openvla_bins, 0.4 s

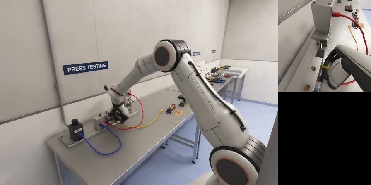R -185 198 1008, -53 77 35, 65 11 75, 0, tips 23 51 153, 26 80 156, 9 64 89, -15 61 79, -31 59 72. Base. Camera 529, -1 -95 -30

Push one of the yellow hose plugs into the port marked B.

137 131 125 128 128 128 0 128 128 128 128 128 128 128 128 128 128 128 128 128 128 128 128 128 128
